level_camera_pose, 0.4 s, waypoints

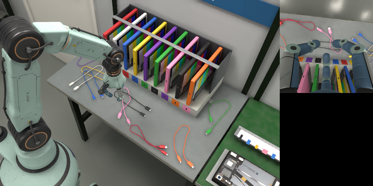R -110 979 756, 0 100 0, -47 0 88, 33, tips 0 -24 146, 21 12 147, -21 12 147. Base. Camera 1205, -1 79 62, 100 1 0
R472745439500600500453500588033t500500500i500500500m500500500 B500500500

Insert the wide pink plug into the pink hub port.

R472754442500600500495500600032
